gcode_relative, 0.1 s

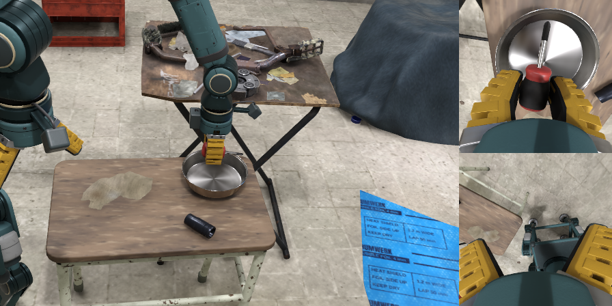R 520 71 830, 0 0 -100, 0 -100 0, 87. L 455 551 570, 1 0 -100, 70 -71 1, 32. Camera 1038 -230 1321, -45 65 -61, 77 63 11

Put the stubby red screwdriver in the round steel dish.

T2 G91 G1 X0.0 Y0.0 Z0.0 A0.0 B0.0 C0.0 S27.2
